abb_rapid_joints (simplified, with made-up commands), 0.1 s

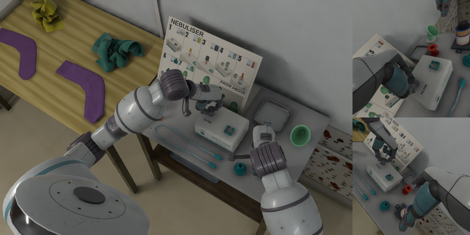R joints 72 35 -50 122 47 -85 31, 638 -13 1001, 0 0 -100, 82 58 0, 119, tips 21 -14 152, 30 130 154, 6 130 155. L joints 40 32 -9 118 37 -87 5, 672 252 915, 2 -1 -100, -94 34 -2, 11, tips 22 -37 152, 24 -81 154, 9 -56 78. Torso joints 480. Base. Camera 170 -289 2220, 26 41 -88, 74 -66 -9
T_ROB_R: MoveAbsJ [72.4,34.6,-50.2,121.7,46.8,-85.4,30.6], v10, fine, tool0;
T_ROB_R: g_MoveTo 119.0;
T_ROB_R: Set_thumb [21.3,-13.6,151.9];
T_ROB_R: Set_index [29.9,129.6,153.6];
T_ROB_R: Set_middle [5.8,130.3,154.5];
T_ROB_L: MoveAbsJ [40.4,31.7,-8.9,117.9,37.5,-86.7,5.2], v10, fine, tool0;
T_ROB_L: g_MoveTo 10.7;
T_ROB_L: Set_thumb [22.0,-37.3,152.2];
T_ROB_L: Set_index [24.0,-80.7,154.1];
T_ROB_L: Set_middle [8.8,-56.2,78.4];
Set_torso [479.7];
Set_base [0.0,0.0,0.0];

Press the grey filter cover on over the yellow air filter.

T_ROB_L: MoveAbsJ [39.9,31.7,-9.0,117.6,37.2,-86.0,5.1], v40, fine, tool0;
T_ROB_L: g_MoveTo 0.0;
T_ROB_L: Set_thumb [25.8,-69.3,140.3];
T_ROB_L: Set_index [29.2,-47.7,141.0];
T_ROB_L: Set_middle [8.8,-56.3,78.3];
Set_base [0.2,0.1,0.0];
